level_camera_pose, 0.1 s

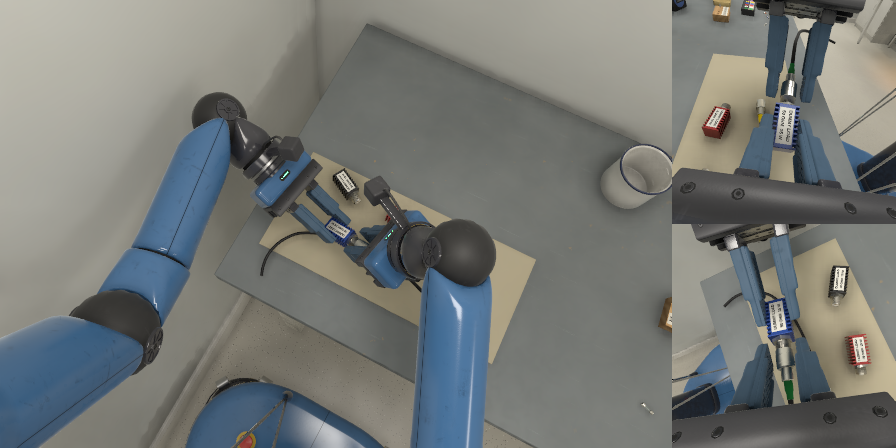R 42 753 213, -41 86 29, 64 5 77, 26. L 0 768 245, 71 42 -56, -62 0 -78, 24. Base. Camera 871, 0 95 31, 100 0 0
R510688303459586529564505577026 L500692311571542444438500422024 B500500500

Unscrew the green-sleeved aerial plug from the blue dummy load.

R511688304439579508567546558026 L500692311571542444438500422000
